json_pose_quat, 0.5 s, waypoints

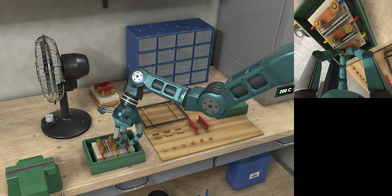R 587 113 75, 0 -1 -100, -15 -99 1, 16, tips 0 -17 152, 15 9 151, -13 8 152. Base. Camera 12 836 833, 48 -70 -53, -82 -57 2
{"arm": {"position": [0.587, 0.113, 0.075], "rotation": [0.004, 0.997, -0.075, 0.001], "gripper": 0.016, "thumb": [0.000, -0.017, 0.152], "index": [0.015, 0.009, 0.151], "middle": [-0.013, 0.008, 0.152]}, "base": [0.000, 0.000, 0.000]}

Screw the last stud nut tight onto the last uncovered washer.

{"arm": {"position": [0.588, 0.114, 0.075], "rotation": [0.002, 1.000, 0.012, 0.000], "gripper": 0.000, "thumb": [0.000, -0.007, 0.147], "index": [0.004, 0.002, 0.145], "middle": [0.003, -0.002, 0.144]}}
